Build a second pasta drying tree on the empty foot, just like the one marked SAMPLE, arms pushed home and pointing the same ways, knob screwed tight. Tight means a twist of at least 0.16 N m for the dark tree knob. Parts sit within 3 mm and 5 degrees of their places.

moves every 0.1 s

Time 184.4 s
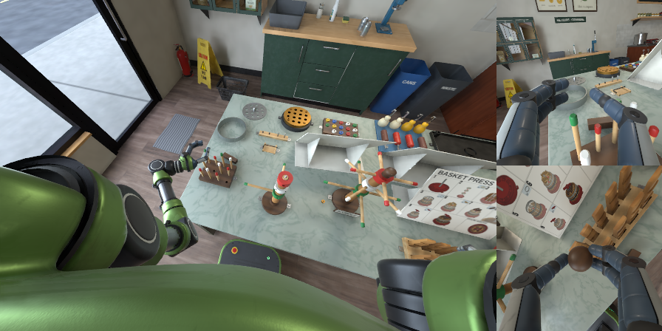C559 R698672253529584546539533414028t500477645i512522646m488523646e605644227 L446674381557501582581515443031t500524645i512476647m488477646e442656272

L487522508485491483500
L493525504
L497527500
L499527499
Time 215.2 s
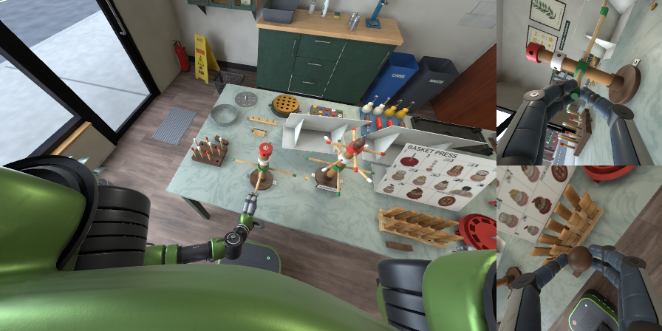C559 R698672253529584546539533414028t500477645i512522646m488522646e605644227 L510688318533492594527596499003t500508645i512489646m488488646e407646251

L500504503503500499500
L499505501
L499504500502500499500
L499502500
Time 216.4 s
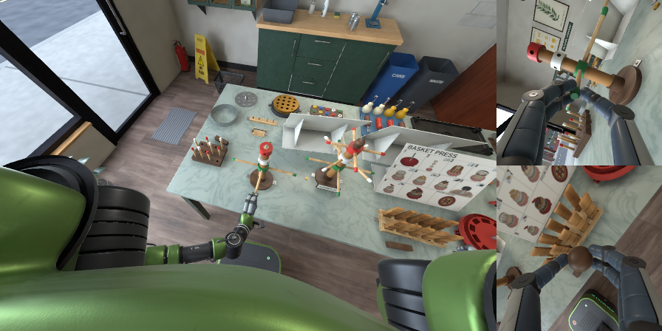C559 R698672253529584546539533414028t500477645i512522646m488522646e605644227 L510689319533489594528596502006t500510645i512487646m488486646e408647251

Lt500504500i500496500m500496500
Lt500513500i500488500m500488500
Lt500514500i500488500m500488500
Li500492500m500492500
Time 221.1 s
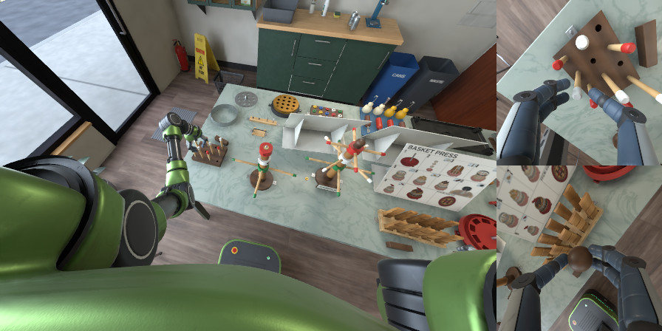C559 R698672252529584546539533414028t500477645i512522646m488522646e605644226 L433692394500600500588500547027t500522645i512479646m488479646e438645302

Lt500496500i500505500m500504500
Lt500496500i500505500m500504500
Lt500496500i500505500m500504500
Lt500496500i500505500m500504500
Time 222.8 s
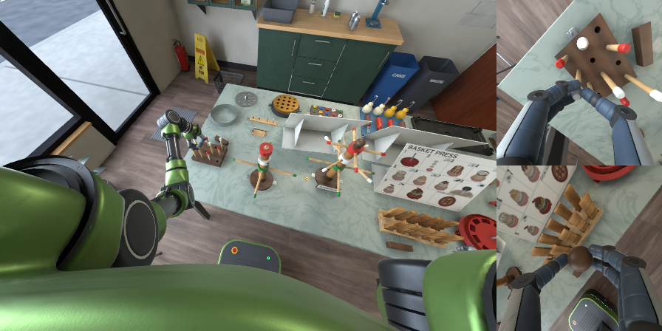C559 R698672252529584546539533414028t500477645i512522646m488522646e605644226 L433687393500600500588500547003t500511645i512494646m488489647e438645303

L503459507500500502500
L507455516501499504500
L514452526502499506500
L521452532503499508500
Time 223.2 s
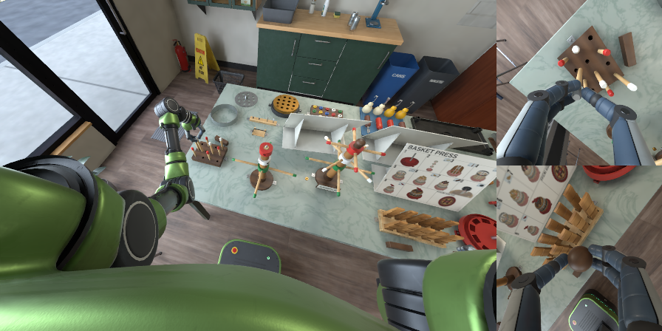C559 R698672252529584546539533414028t500477645i512522646m488522646e605644226 L435673398496600501588503548003t500511645i512494646m488489647e439642308

L527454531503500508500
L531457527503500508500
L536458519502501508500
L541458512502501508500
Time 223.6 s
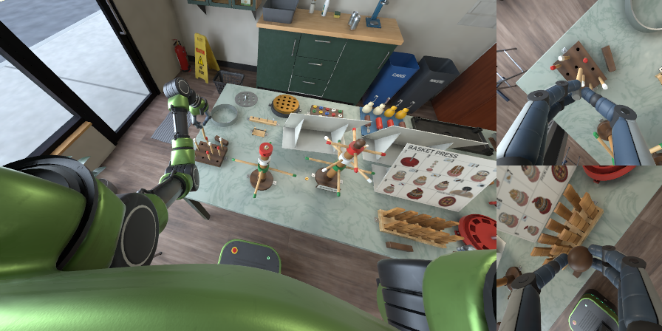C559 R698672252529584546539533414028t500477645i512522646m488522646e605644226 L445658407487599504587510548003t500511645i512494646m488489647e444635318

L550458501500502508500
L558460491499503508500
L566465481498504508500
L571470475498505508500
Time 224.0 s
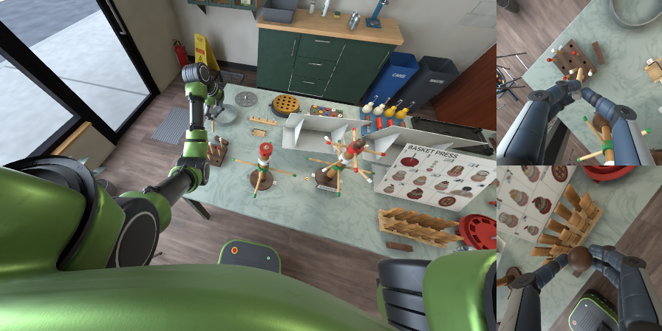C559 R698672252529584546539533414028t500477645i512522646m488522646e605644226 L464645406477597505587518545003t500511645i512494646m488489647e455632322

L575476472499506508500
L577481472501507508500
L578486472503507508500
L578488472505508507500i500502499m500507496
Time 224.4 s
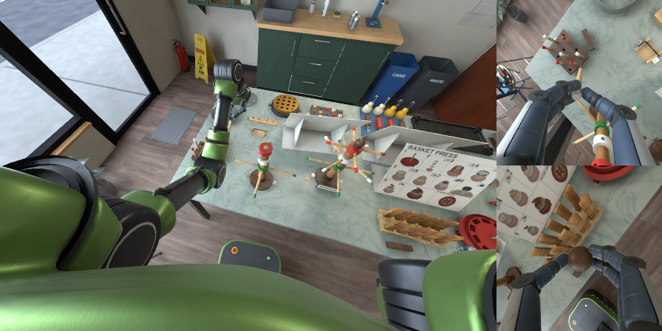C559 R698672252529584546539533414028t500477645i512522646m488522646e604644226 L489637397468595507588526539003t500511645i512494646m488489647e469631320

L576488469505509506500
L574487464506510505500
L571489458506510504500
L569494453507510505500
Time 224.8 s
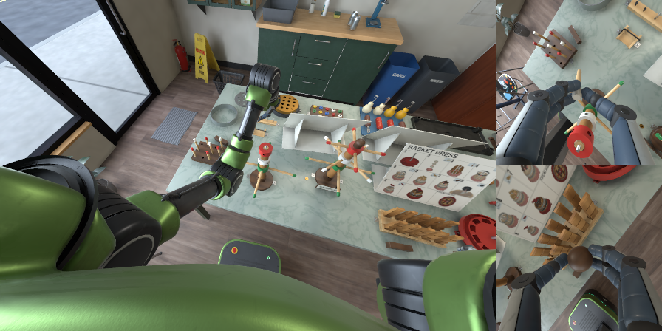C559 R698672252529584546539533414028t500477645i512522646m488522646e604644226 L515633386463591517590530531003t500511645i512494646m488489646e483631313

L565504449510511507500
L562514446516511510500
L555525444524512515500
L548531444531514520500
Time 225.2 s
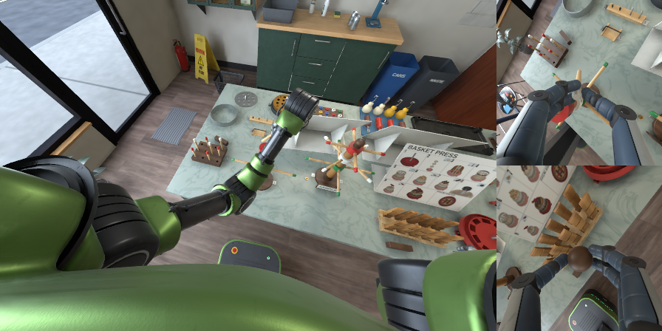C559 R698672252529584546539533414028t500477645i512522646m488522646e604644226 L536637369457583537590535525003t500511645i512494646m488489646e492637297

L539530443536516524500
L531527441538518525500
L525526437536519526500
L520528432533519527500
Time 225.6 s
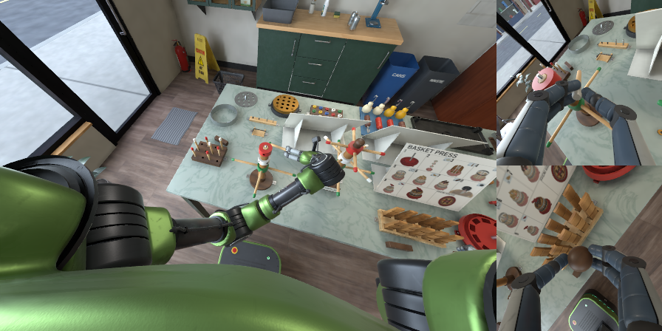C559 R698672253529584546539533414028t500477645i512522646m488522646e604644227 L548646350450545574583549526003t500511645i512494646m488489646e487647275

L514533431526515526500
L507537434520510523500
L498539442514504519500
L491538450510500516500
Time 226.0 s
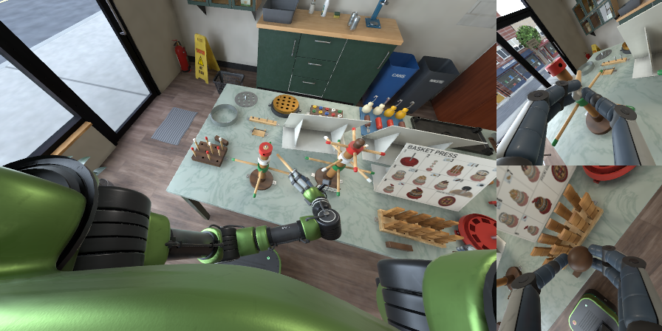C559 R698672253529584546539533414028t500477645i512522646m488522646e604644227 L552657329454510588571563530003t500511645i512494646m488489646e479652263

L486533462506497513500
L483528472504496510500
L483520487502496506500
L485513499501497503500
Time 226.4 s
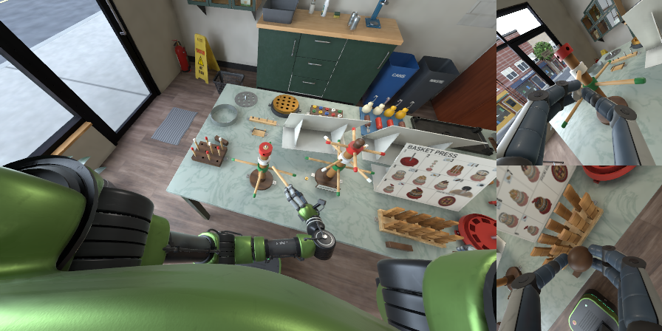C559 R698672253529584546539533414028t500477645i512522646m488522646e604644227 L547667318451498587562570536003t500511645i512494646m488489646e477653260

L487506507
L490502510
L493500508
hold
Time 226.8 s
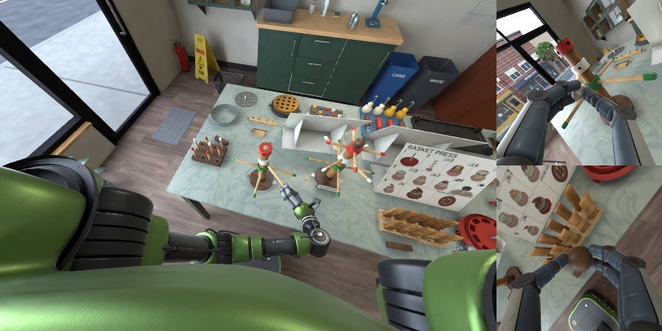C559 R698672253529584546539533414028t500477645i512522646m488522646e604644227 L543669321449497586560570538003t500511645i512494646m488489646e475653260

hold
hold
L498499499501502501500
L496498499502504502500
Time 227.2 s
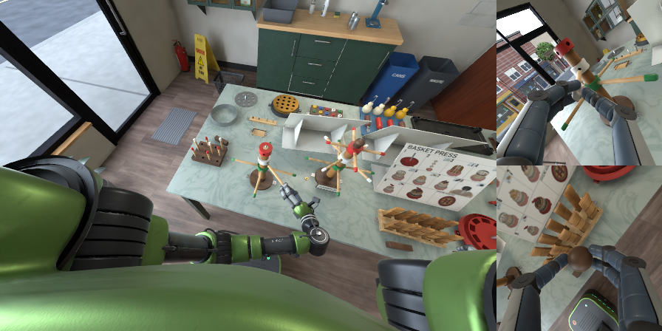C559 R698672253529584546539533414028t500477645i512522646m488522646e604644227 L543668321450497587560571537003t500511645i512494646m488489646e474653261

L494498502502504501500
L493499505
hold
L497500503
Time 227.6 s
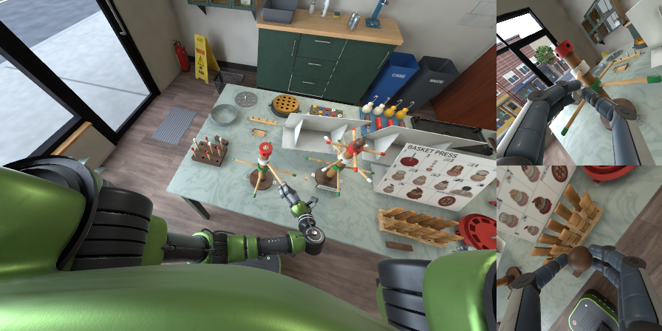C559 R698672253529584546539533414028t500477645i512522646m488522646e604644227 L542668323453495588561570537003t500511645i512494646m488489646e471654260

hold
hold
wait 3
L498499500
L498499501
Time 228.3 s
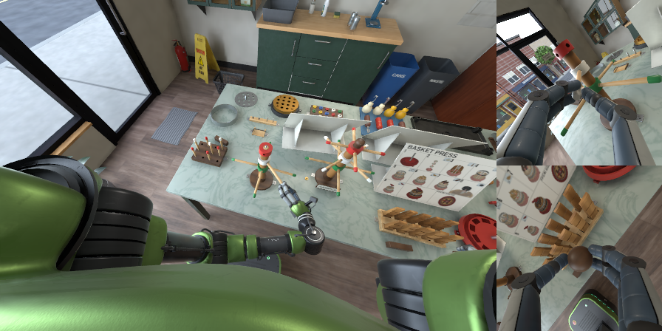C559 R698672253529584546539533414028t500477645i512522646m488522646e604644227 L542668323453495588561570537003t500511645i512494646m488489646e471654261

L498499502
L498500502
L497500502
L496500503
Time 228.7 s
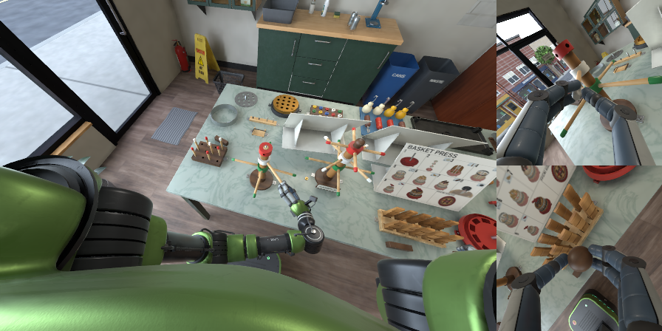C559 R698672253529584546539533414028t500477645i512522646m488522646e604644227 L541668324453495588561570537003t500511645i512494646m488489646e471654261

L495499504500501500500
Ri500485495m500482493 L495499505
L495499505
L496499505
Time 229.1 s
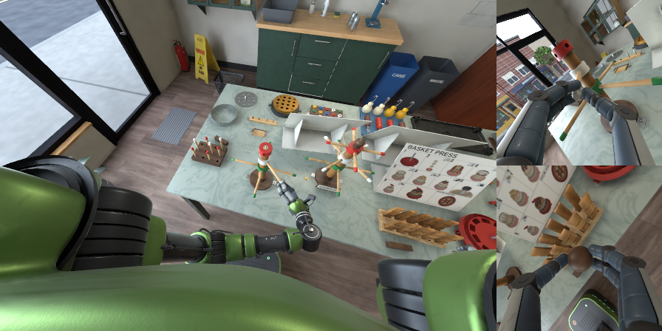C559 R698672253529584546539533414028t500477645i512522646m488522646e604644227 L540668325453495588561571536003t500511645i512494646m488489646e469655261

L496499505
L496499505
L496500504501500501500
L497503503503500502500
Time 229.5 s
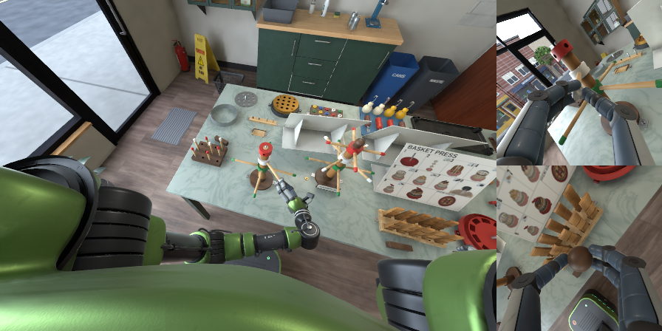C559 R698672253529584546539533414028t500477645i512522646m488522646e604644227 L539668327454495588561571536003t500511645i512494646m488489646e468655261

L498504501
L498503500503500501500
hold
hold
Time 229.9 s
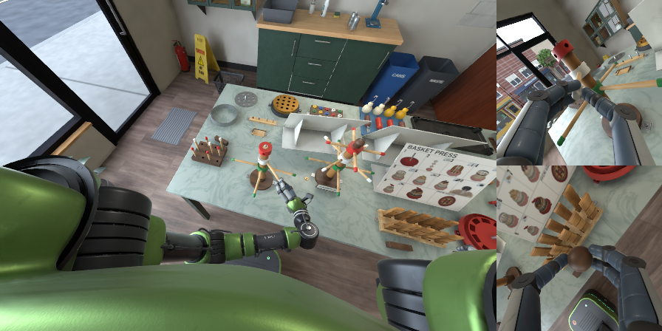C559 R698672253529584546539533414028t500477645i512522646m488522646e604644227 L539669328454491588560570538003t500511644i512494646m488489646e469655261

hold
L502499493
L506499486
L509499482
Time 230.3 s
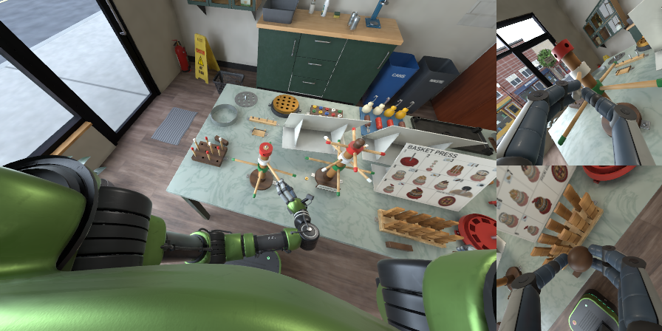C559 R698672253529584546539533414028t500477645i512522646m488522646e604644227 L540669326454491588560570538003t500511644i512494646m488489646e469655261

L508499483
L505499488
hold
hold
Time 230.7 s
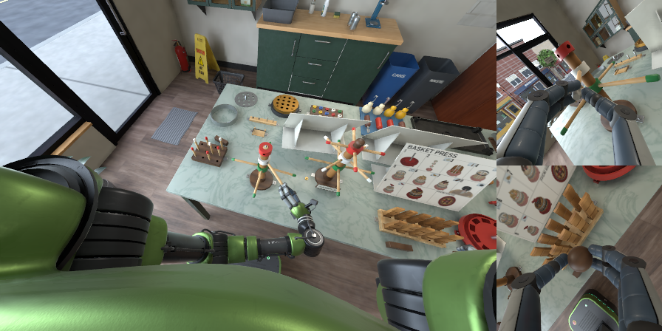C559 R698672253529584546539533414028t500477645i512522646m488522646e604644227 L542669322454491588560570538003t500511644i512494646m488489646e471654260

hold
hold
L499498500498500499500
L498496501496499498500
L497496503
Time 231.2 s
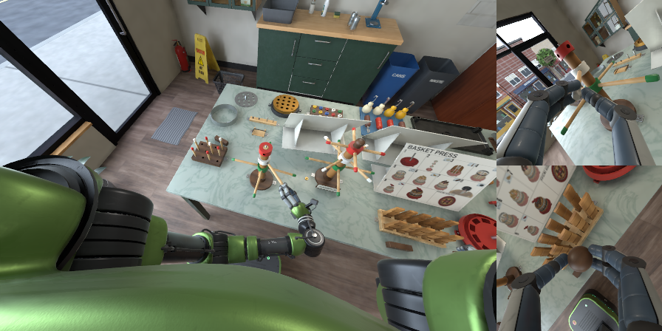C559 R698672253529584546539533414028t500477645i512522646m488522646e604644227 L542669322453493588560571537003t500511644i512494646m488489646e471654260

L496498505
L496499504
hold
hold
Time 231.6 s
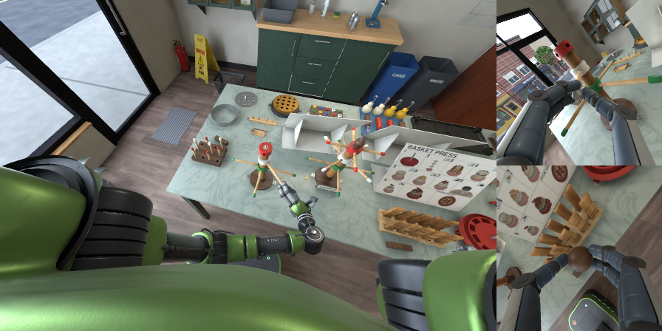C559 R698672253529584546539533414028t500477645i512522646m488522646e604644227 L541668323453495588561571536003t500511644i512494646m488489646e471654261

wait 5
L499499500
hold
hold
hold
L499499500
L498499501
hold
L497499502
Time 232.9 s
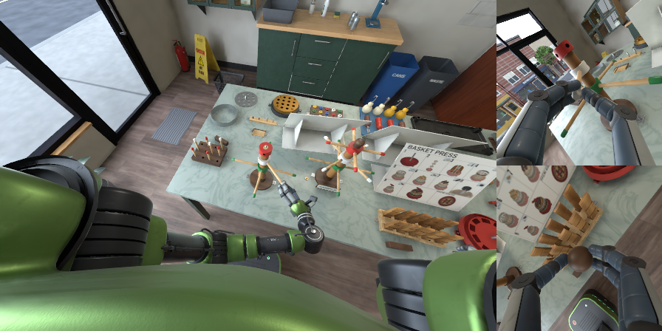C559 R698672253529584546539533414028t500477645i512522646m488522646e604644227 L541668324453495588561571536003t500511644i512494646m488489646e471654261

L496500503
L495500504500501500500
L495500505
L495499505
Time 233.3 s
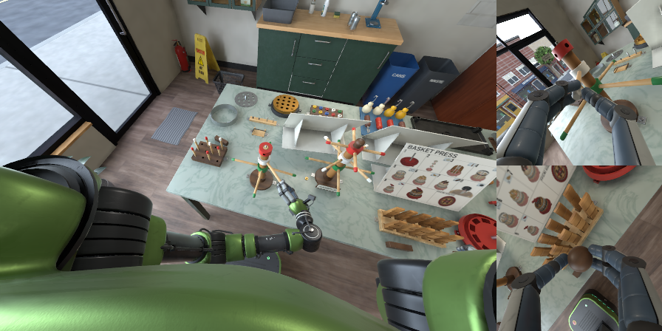C559 R698672253529584546539533414028t500477645i512522646m488522646e604644227 L540668325453495588561571536003t500511644i512494646m488489646e469655261

L496499505
L496499505
L496499505
L496501504501500500500
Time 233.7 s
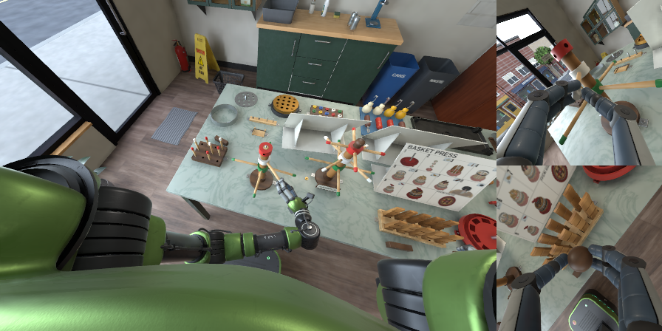C559 R698672253529584546539533414028t500477645i512522646m488522646e604644227 L539668327454495588561571536003t500511644i512494646m488489646e469655261

L497503503503500501500
L498504501
hold
L499501500501500500500
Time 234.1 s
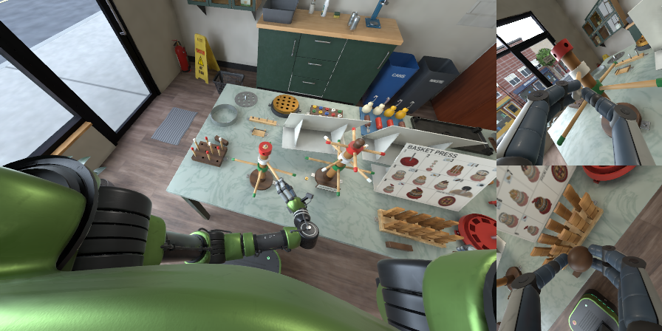C559 R698672253529584546539533414028t500477645i512522646m488522646e604644227 L539669328454492588560570538003t500511644i512494646m488489646e469655261

hold
L498500500
hold
Lt500496499i500501500m500505499
Lt500499500m500502500
Lt500501500i500499500m500499500
Lt500502500i500498500m500498500
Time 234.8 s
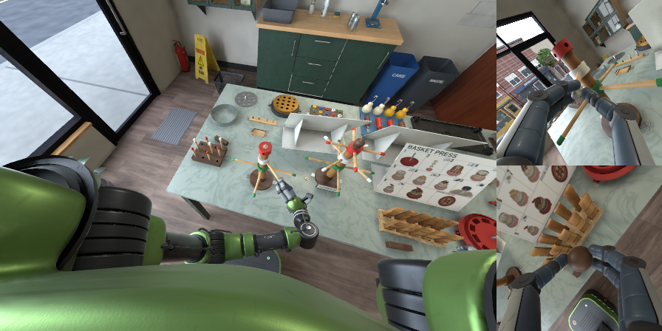C559 R698672253529584546539533414028t500477645i512522646m488522646e604644227 L539669328454492588560570538004t500511645i512493646m488488646e468655261

Lt500504500i500496500m500497500
Lt500505500i500495500m500496500
Lt500512500i500482500m500487499
Li500485500m500489500
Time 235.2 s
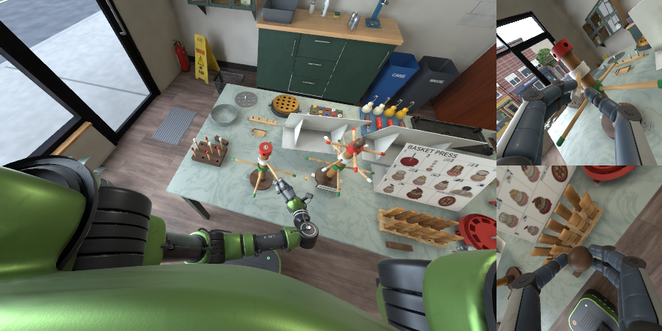C559 R698672253529584546539533414028t500477645i512522646m488522646e604644227 L539669328454492588560570538017t500518645i512486646m488482646e468655261

Lt500508500m500493500
hold
hold
L499500499
L499501498
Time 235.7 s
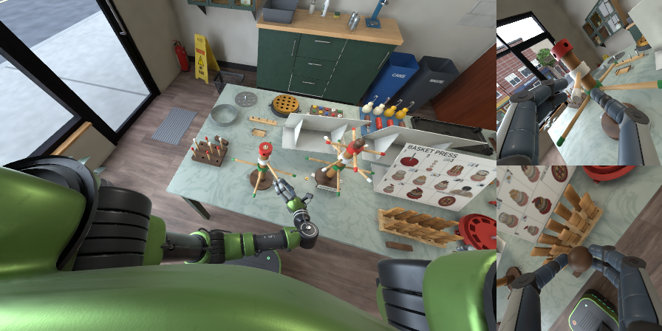C559 R698672253529584546539533414028t500477645i512522646m488522646e604644227 L539670328454492588560570538034t500526645i512475646m488475646e468655261

L502500494
L505499488
L509498483
L510497480
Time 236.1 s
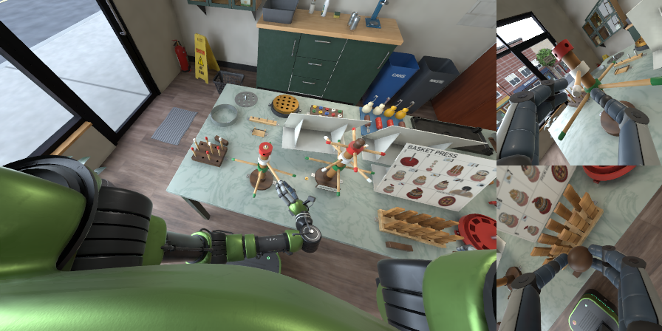C559 R698672253529584546539533414028t500477645i512522646m488522646e604644227 L541669324454492588560570538034t500526645i512475646m488475646e470655261

L512491484498501500500
L513483491496502500500
Rt500520493m500483494 L513470504493505499500
L510459518490507497500
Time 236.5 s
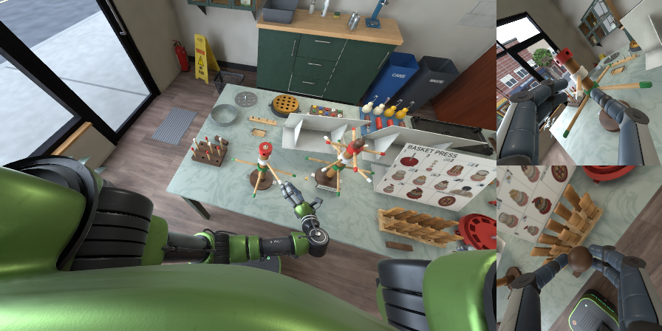C559 R698672253529584546539533414028t500477645i512522646m488522646e604644227 L546663322457497590561572532034t500526645i512475646m488475646e473654260

L503450536488510495500
L494445550487513493500
L483447561489514491500
L473452566491514489500
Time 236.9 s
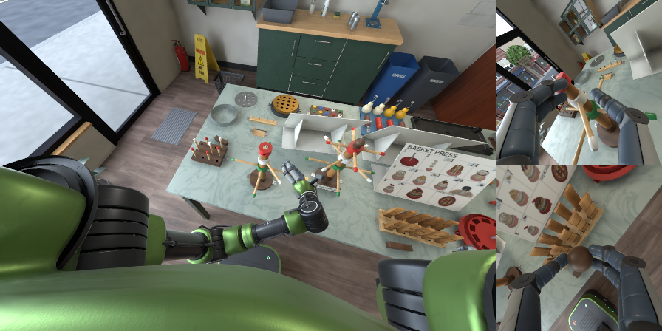C559 R698672253529584546539533414028t500477645i512522646m488522646e604644227 L544646339470514594570570512034t500526645i512475646m488475646e470654263

L463459566494513488500
L455464565496512488500
L448469562499511488500
L442475560500510489500
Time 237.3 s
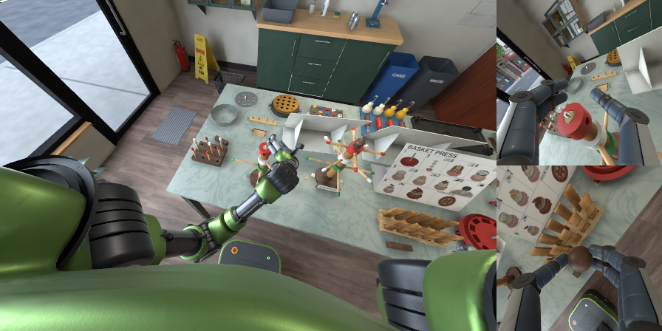C559 R698672253529584546539533414028t500477645i512522646m488522646e604644227 L531635362486522597580560498034t500526645i512475646m488475646e463656267

L437482556501508489500
L432490553501507490500
L429500548501506491500
L426510543501505492500
